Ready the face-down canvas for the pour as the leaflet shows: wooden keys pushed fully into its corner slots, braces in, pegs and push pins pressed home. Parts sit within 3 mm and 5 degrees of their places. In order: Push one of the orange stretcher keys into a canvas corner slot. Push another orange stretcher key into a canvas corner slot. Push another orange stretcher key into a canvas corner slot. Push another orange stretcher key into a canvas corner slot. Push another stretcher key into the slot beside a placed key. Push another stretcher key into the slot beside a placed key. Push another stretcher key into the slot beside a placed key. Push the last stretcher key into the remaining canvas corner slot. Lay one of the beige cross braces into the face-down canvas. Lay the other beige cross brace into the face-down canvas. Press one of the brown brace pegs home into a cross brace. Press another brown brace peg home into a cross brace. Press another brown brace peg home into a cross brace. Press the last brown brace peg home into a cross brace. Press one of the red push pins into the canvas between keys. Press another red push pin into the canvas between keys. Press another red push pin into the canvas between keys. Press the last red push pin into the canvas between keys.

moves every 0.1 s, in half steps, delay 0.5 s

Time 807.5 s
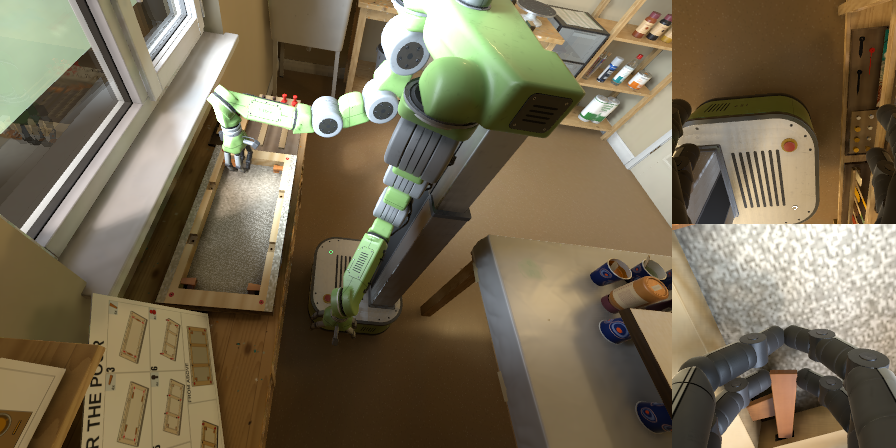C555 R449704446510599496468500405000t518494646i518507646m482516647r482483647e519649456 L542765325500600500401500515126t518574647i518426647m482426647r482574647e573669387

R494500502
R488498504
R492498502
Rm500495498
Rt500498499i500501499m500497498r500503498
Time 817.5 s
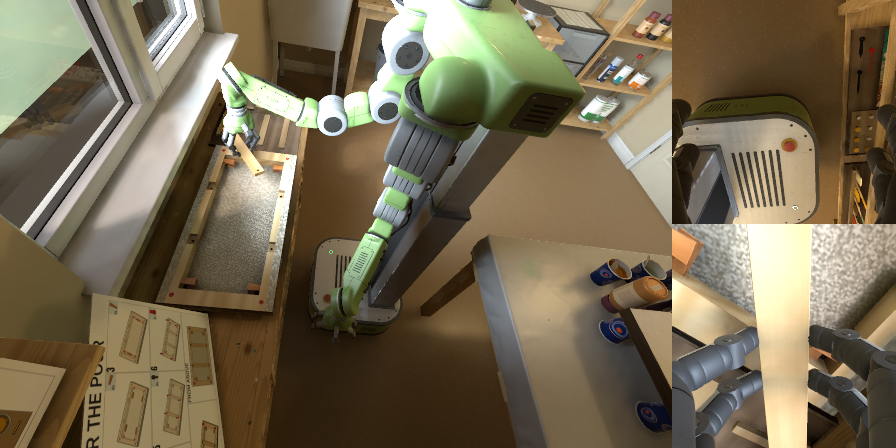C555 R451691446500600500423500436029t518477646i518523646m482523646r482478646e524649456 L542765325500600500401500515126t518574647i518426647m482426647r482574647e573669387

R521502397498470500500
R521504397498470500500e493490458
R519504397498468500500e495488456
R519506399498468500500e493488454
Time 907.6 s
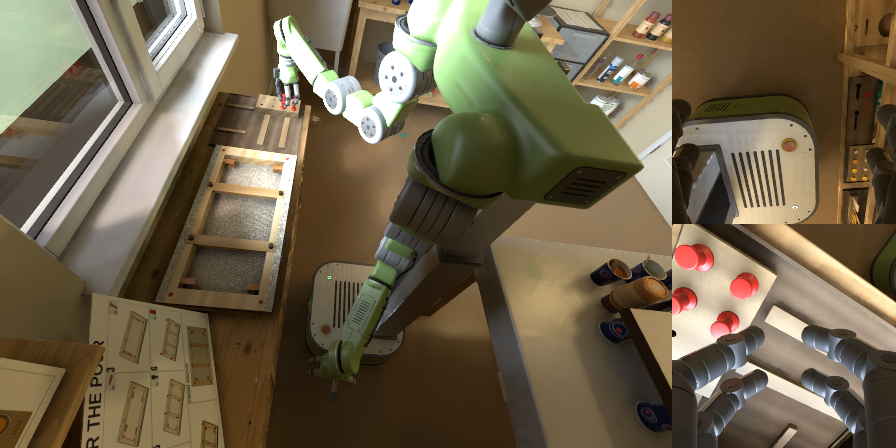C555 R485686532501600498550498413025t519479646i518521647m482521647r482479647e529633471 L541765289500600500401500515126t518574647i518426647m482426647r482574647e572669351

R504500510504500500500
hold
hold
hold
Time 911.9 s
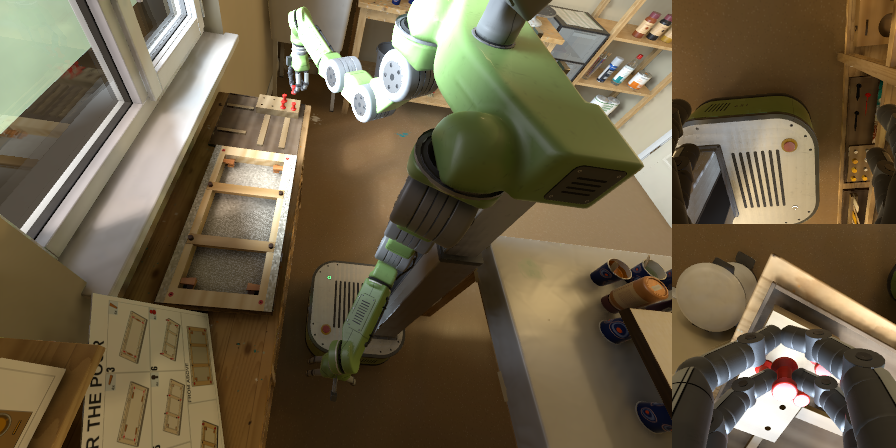C555 R487683545500600501546501411000t519492647i518505646m482513647r482487647e528628480 L541765289500600500401500515126t518574647i518426647m482426647r482574647e572669351

R439506408500504500500
R439506408
R441506408498504500500
R441508410498504500500
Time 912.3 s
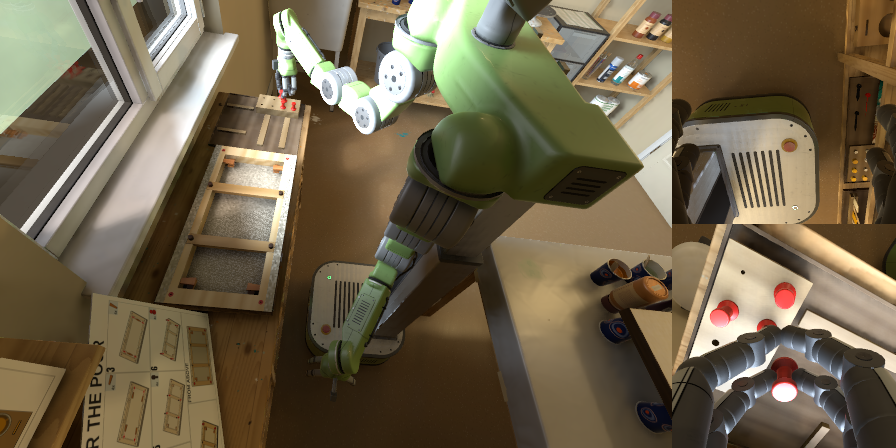C555 R476683528500600500544500410000t519492647i518505646m482513647r482487647e525633468 L541765289500600500401500515126t518574647i518426647m482426647r482574647e572669351

R441508410498504502500
R441506410500504502500
R441510408500504500500
R441510408
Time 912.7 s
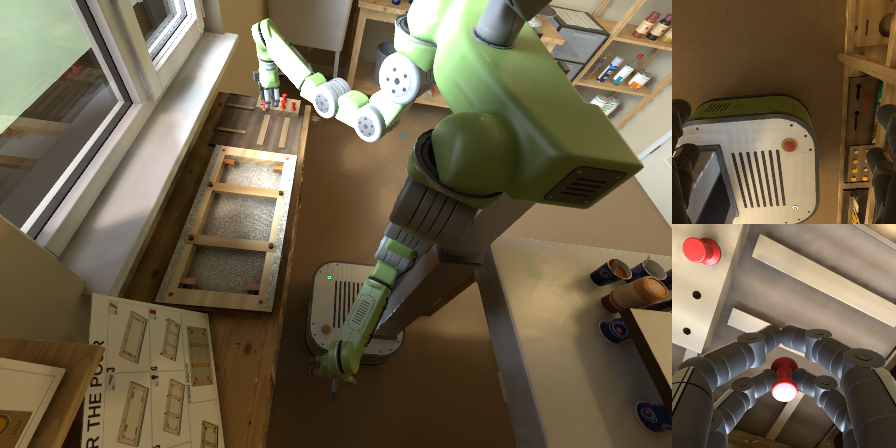C555 R461685505501600501541500409000t519492647i518505646m482513647r482487647e520637458 L541765289500600500401500515126t518574647i518426647m482426647r482574647e572669351

R443516412498502500500t500502498i500496498
R443524416498504502500
R456524431
R475512457500502502500
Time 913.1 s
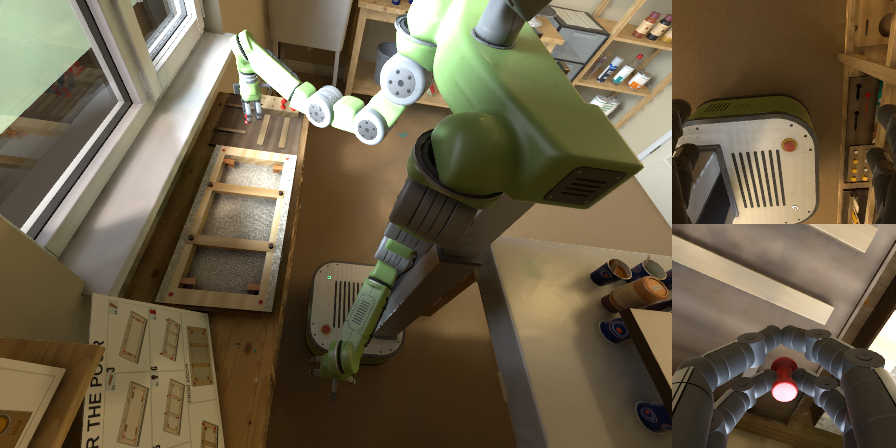C555 R449687488500600501538501408000t519492647i518505646m482513647r482487647e514639450 L541765289500600500401500515126t518574647i518426647m482426647r482574647e572669351

R489502478
hold
hold
R502498500
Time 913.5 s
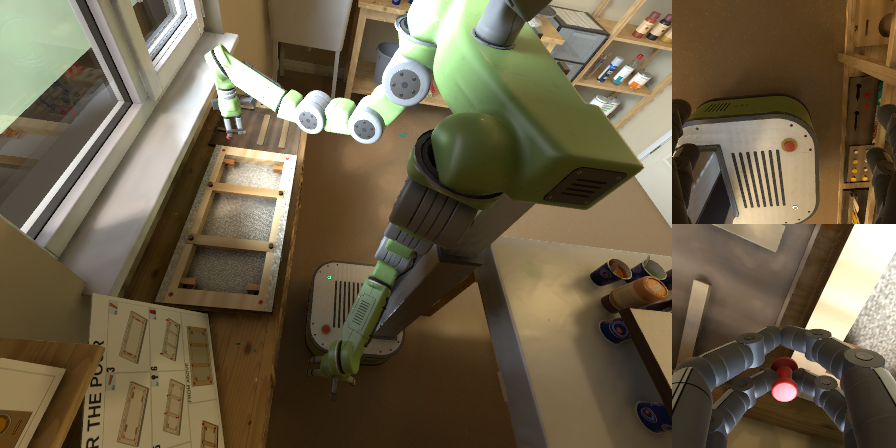C555 R435692468501600500536500407000t519492646i518504646m482513647r482487647e507639443 L541765289500600500401500515126t518574647i518426647m482426647r482574647e572669351

hold
R502500500
R502504500
R502508500
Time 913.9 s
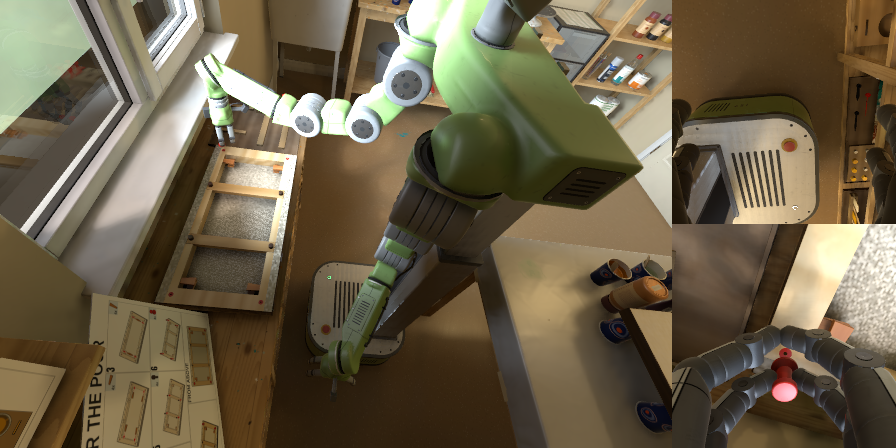C555 R434693465500600500535500406000t519492646i518504646m482513647r482487647e506640442 L541765289500600500401500515126t518574647i518426647m482426647r482574647e572669351

R502508498500500498500
R502508498
R502508500
R502508500i500497499
R502508498
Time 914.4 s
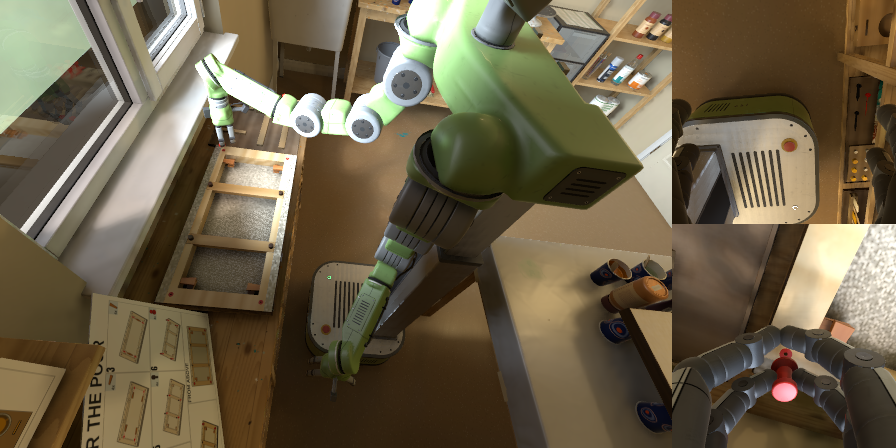C555 R433694465500600500535500406000t519492646i518504646m482513647r482487647e506640442 L541765289500600500401500515126t518574647i518426647m482426647r482574647e572669351

R502506498
R502504500
hold
hold
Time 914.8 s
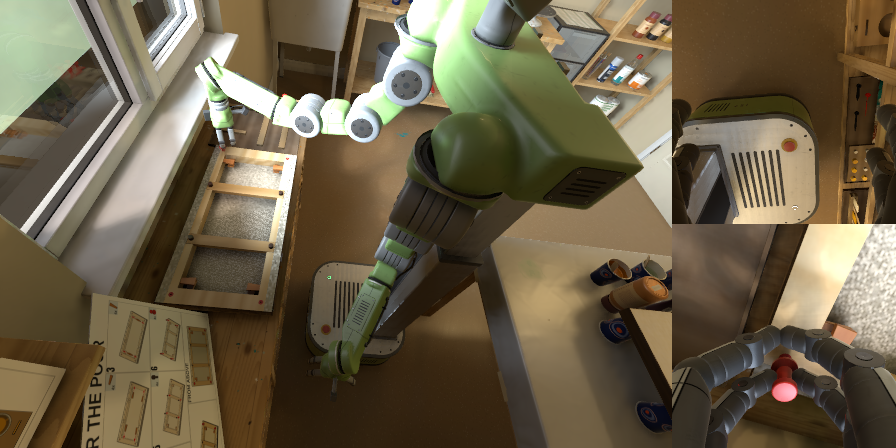C555 R434696465501600500535500406000t519492646i518504646m482513647r482487647e506640442 L541765289500600500401500515126t518574647i518426647m482426647r482574647e572669351

hold
R502506500
R504510500
R504514500
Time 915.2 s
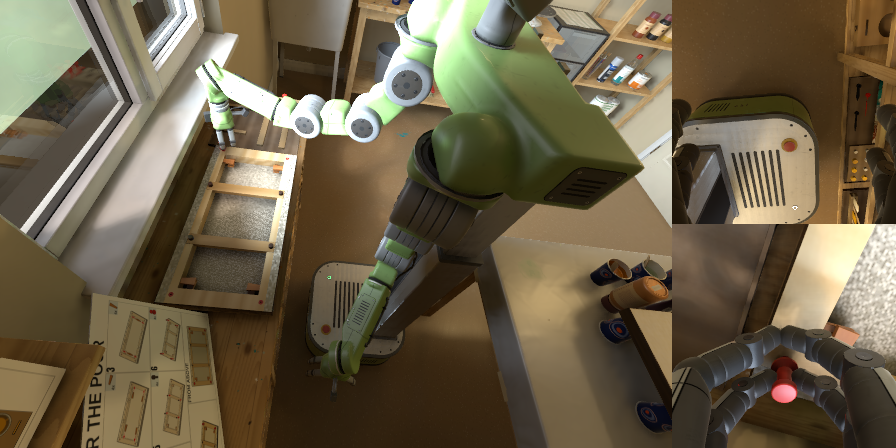C555 R433697465501600500535500406000t519492646i518505646m482512647r482487647e506641442 L541765289500600500401500515126t518574647i518426647m482426647r482574647e572669351

R504516500
R502516500
R504518500
R504520500
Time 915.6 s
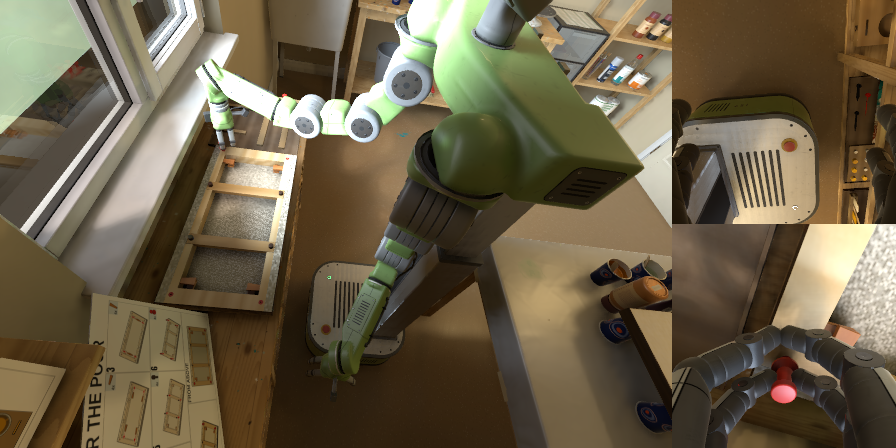C555 R433697465501600500535500406000t519492646i518505646m482512647r482487647e506641442 L541765289500600500401500515126t518574647i518426647m482426647r482574647e572669351

R504524500
hold
hold
hold
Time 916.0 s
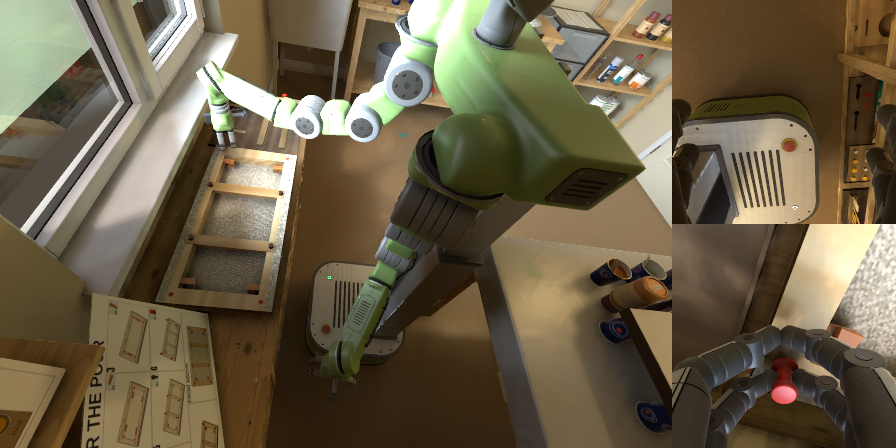C555 R433699465500600500535500406000t519492646i518505646m482512646r482488647e506641442 L541765289500600500401500515126t518574647i518426647m482426647r482574647e572669351

R504516500
R502518500
R502520500
hold
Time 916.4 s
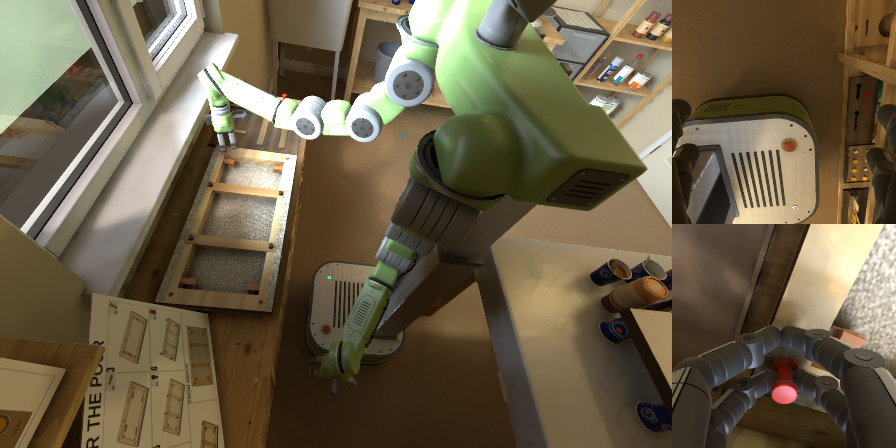C555 R433700465500600500535500406000t519492646i518505646m482513646r482488646e506642442 L541765289500600500401500515126t518574647i518426647m482426647r482574647e572669351

hold
R502508500
R502498500m500494499
R502496500t500499500i500502499m500498499r500502499
Rt500492501i500510501m500503500r500496500
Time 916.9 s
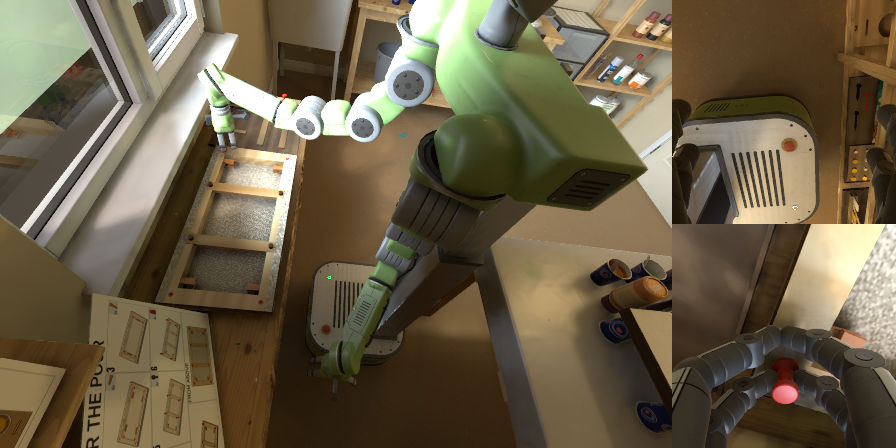C555 R433700465500600500535500406000t519492646i518505646m482513646r482488646e506642442 L541765289500600500401500515126t518574647i518426647m482426647r482574647e572669351

Rt500488501i500515501m500507500r500492500
Ri500514501m500507500r500491500
Rr500494500
hold
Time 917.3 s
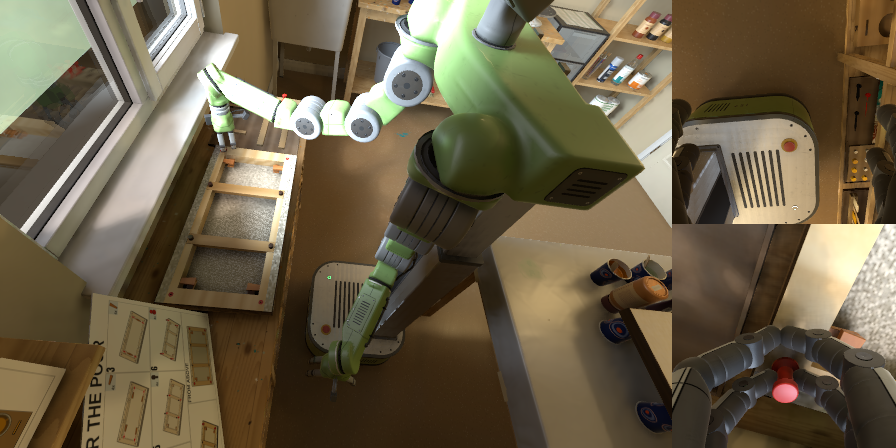C555 R433700465501600500535500406000t519491646i518506646m482514646r482488647e506642442 L541765289500600500401500515126t518574647i518426647m482426647r482574647e572669351

hold
hold
hold
R502476498
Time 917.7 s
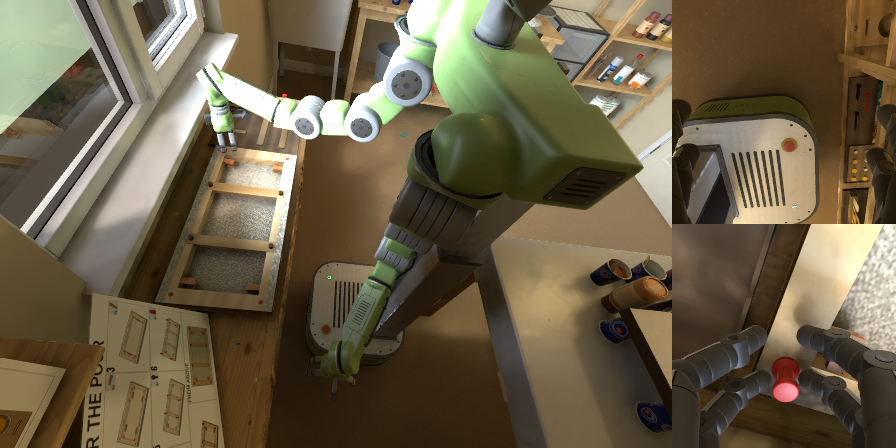C555 R433699465501600500535500406024t519480647i518520647m482520646r482480647e506642442 L541765289500600500401500515126t518574647i518426647m482426647r482574647e572669351

R504456500i500499500m500499500r500501500
R506452508
R513458520
R527466545500498500500
R542474573500496500500
R549476589500496500500e523482537 Le502500500
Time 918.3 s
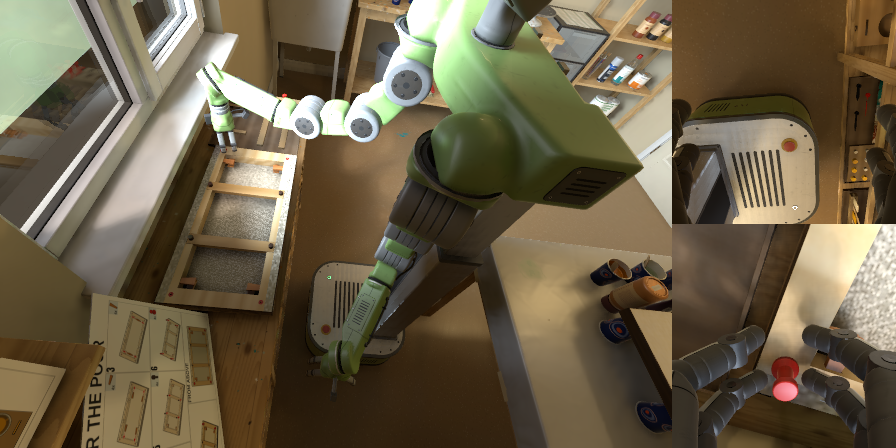C555 R433696465501600500535500406026t519479647i518521647m482521646r482479647e506640442 L541765289500600500401500515126t518574647i518426647m482426647r482574647e572669351

R553478594500496500500
R553482594500496500500
R553486592500496498500
R553488594
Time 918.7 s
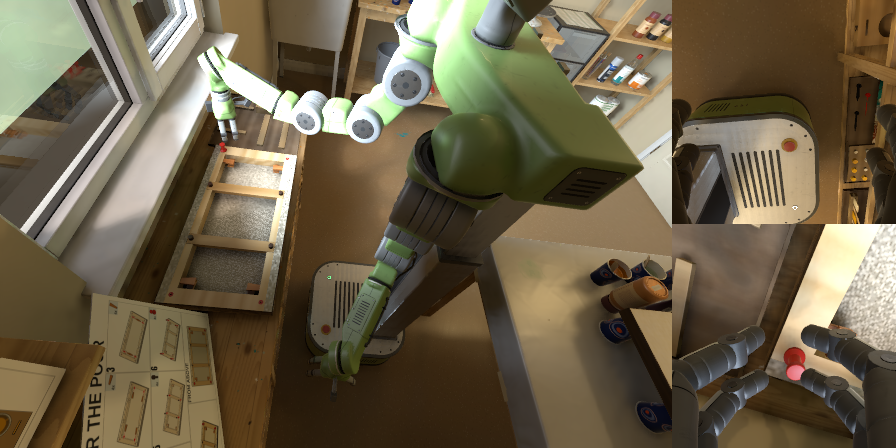C555 R438688472501600500536500407025t519479647i518520647m482520646r482480647e509638446 L541765289500600500401500515126t518574647i518426647m482426647r482574647e572669351

R551492593502496500500
R553498592
R553500592500496500500
R553504594500496500500
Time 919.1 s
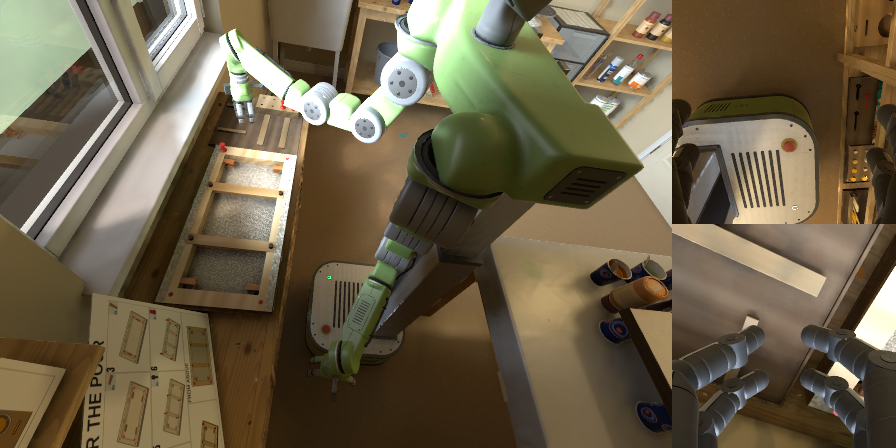C555 R449684493500600500539500408025t519479647i518520647m482520646r482480647e514635456 L541765289500600500401500515126t518574647i518426647m482426647r482574647e572669351

R553508594502496500500
R553512592502496502500
R553516590502496502500
R551520589502496500500
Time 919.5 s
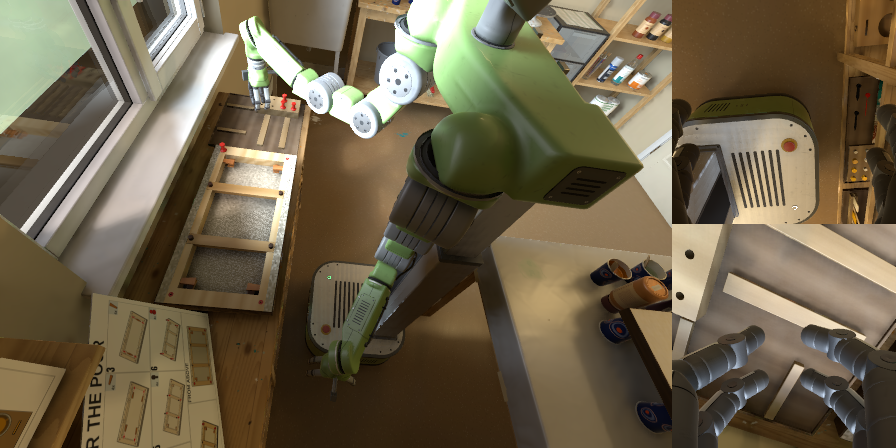C555 R460683514501600500542499409025t519479647i518520647m482520646r482480647e518632466 L541765289500600500401500515126t518574647i518426647m482426647r482574647e572669351

R544520581
R532512555502498502500
R519506529
R508502512
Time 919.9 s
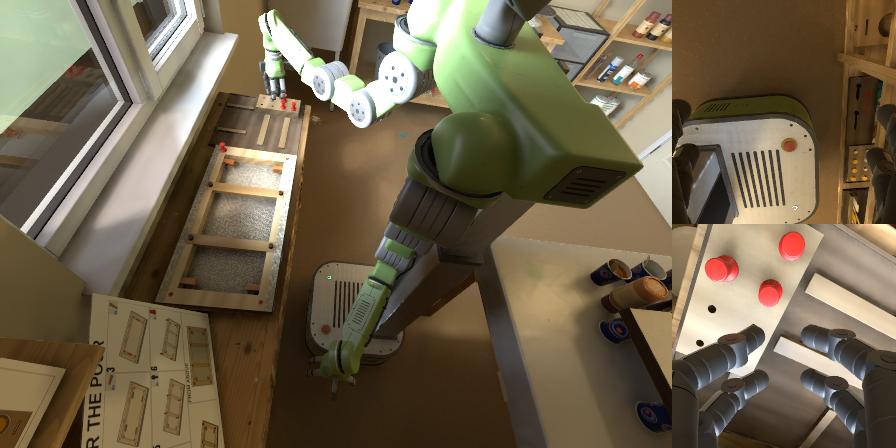C555 R473686538500600499545499411025t519479647i518520647m482520646r482480647e521628478 L541765289500600500401500515126t518574647i518426647m482426647r482574647e571669351

hold
hold
hold
R502504496
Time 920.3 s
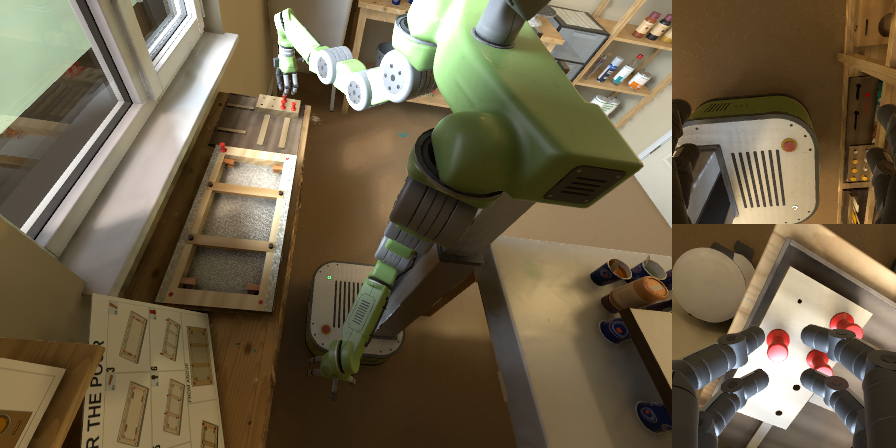C555 R480690551500600499547499412025t519479647i518520647m482520646r482480647e522622487 L541765289500600500401500515126t518574647i518426647m482426647r482574647e571669351

R504512496502500500500
R502526496
R502534498
R502530498
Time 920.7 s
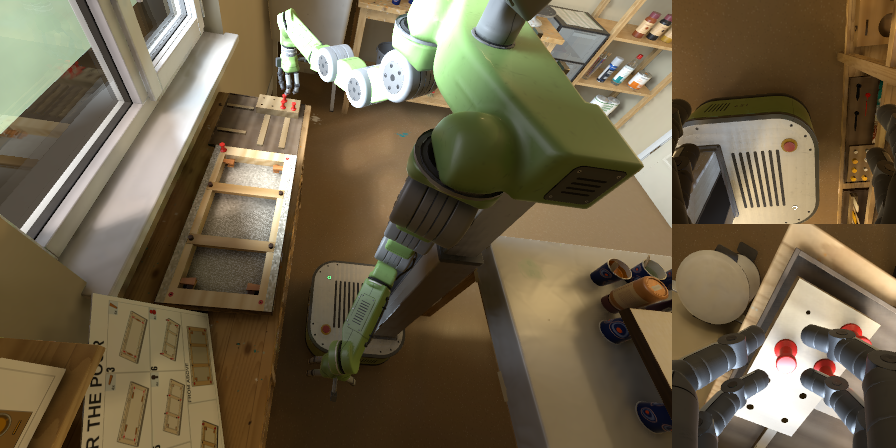C555 R480690551500600499547500412025t519479647i518520647m482520646r482480647e522623487 L541765289500600500401500515126t518574647i518426647m482426647r482574647e571669351

R502518498
hold
hold
hold
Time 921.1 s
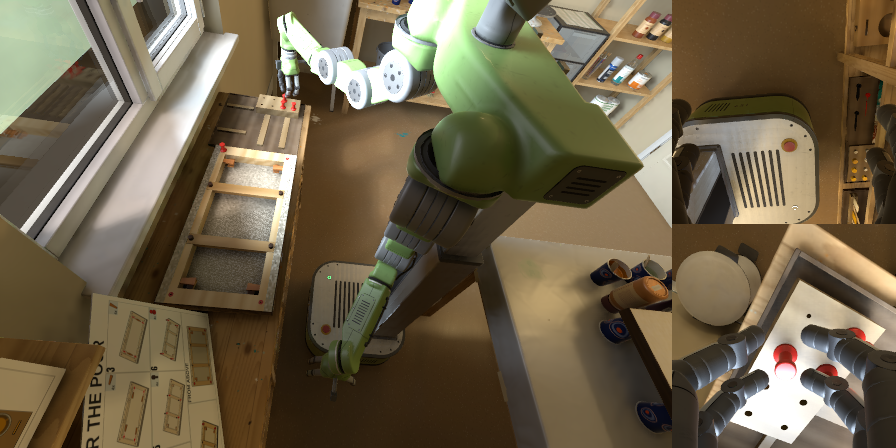C555 R480695551500600500547500412025t519479647i518520647m482520646r482480647e522625487 L541765289500600500401500515126t518574647i518426647m482426647r482574647e571669351

R502498498
Rt500506500i500495500m500495500r500505500
hold
Rt500506500i500495500m500495500r500505500
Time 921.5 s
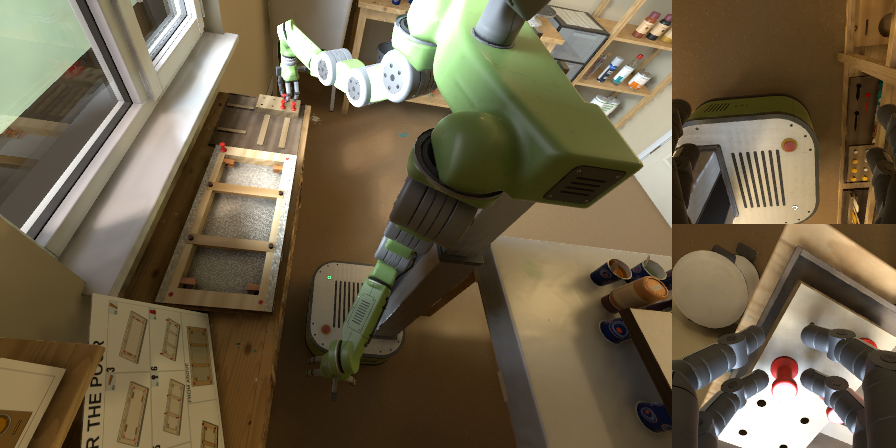C555 R480699551500600500547500412025t519479647i518520647m482520646r482480647e522625487 L541765289500600500401500515126t518574647i518426647m482426647r482574647e571669351

Rt500506500i500495500m500495500r500505500
Rt500506500i500495500m500495500r500505500
Rt500506500i500495500m500495500r500505500
Rt500506500i500494500m500500499r500501500
Rt500505500i500494500m500500499
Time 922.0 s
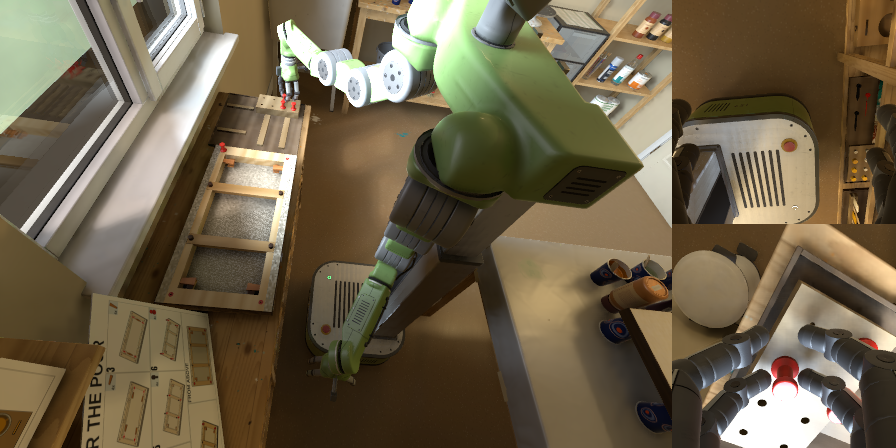C555 R480699551500600500547500412015t519485647i518516647m482516646r482484647e522625487 L541765289500600500401500515126t518574647i518426647m482426647r482574647e571669351

Ri500494500
Rt500503499i500496498m500494499r500506498
Rt500503498i500496497m500493498r500507498
Ri500496497
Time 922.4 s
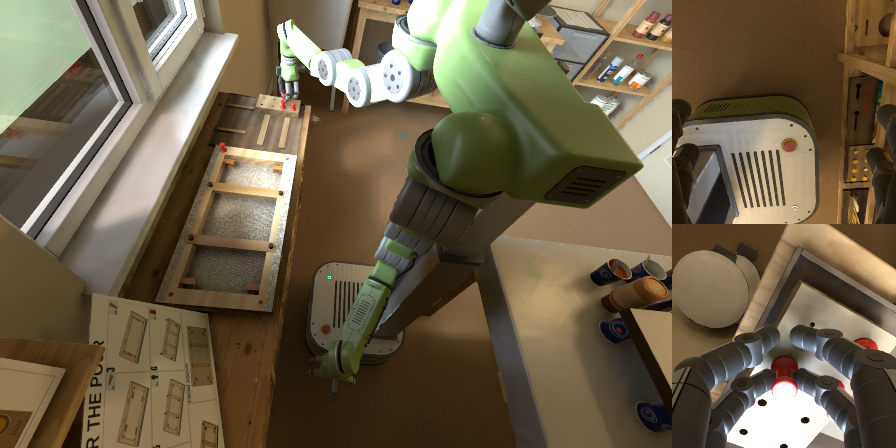C555 R480698551500600500547500412003t519492647i518511647m482513647r482487647e522625487 L541765289500600500401500515126t518574647i518426647m482426647r482574647e571669351

hold
R502492498
R502484498
R502466498
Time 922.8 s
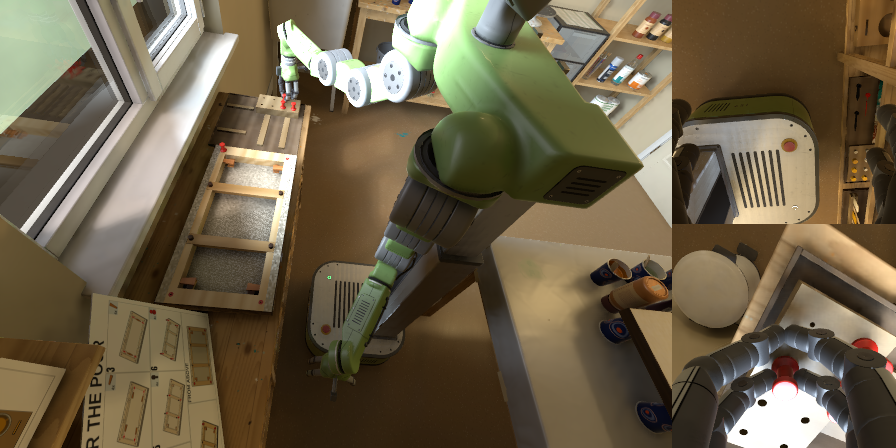C555 R480699551500600500547500412000t519495647i518508647m482513647r482488647e522625487 L541765289500600500401500515126t518574647i518426647m482426647r482574647e571669351

R502444496
R502434488500494500500
R503440470500484500500
R504458448498470500500
R506482426498456498500
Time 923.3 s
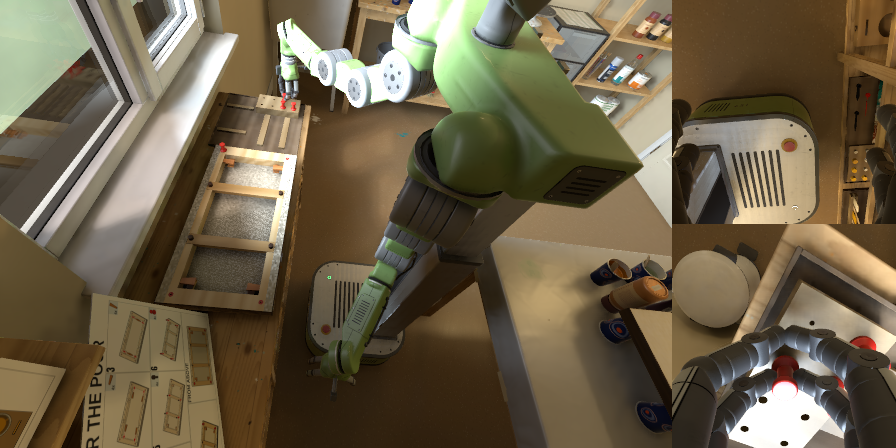C555 R480695551500600500547500412000t519495646i518508646m482513647r482488647e523625487 L541765289500600500401500515126t518574647i518426647m482426647r482574647e571669351

R505496412500446498500e520526435 Le500500502
R507502406498444498500
R507504404498442498500
R507506406498442498500
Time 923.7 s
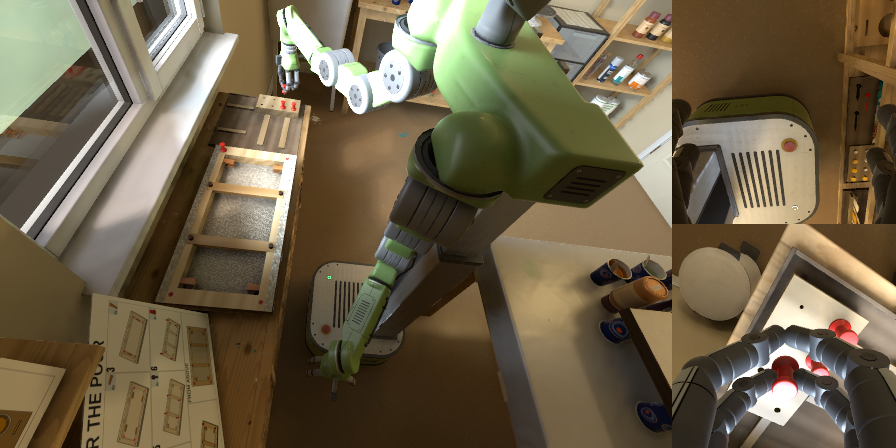C555 R481683545499600501557501418000t519495646i518507646m482513647r482488647e524626481 L541765289500600500401500515126t518574647i518426647m482426647r482574647e571669351

R507508406498444498500
R507508406498442498500
R505508404498442500500
R505510406498442500500
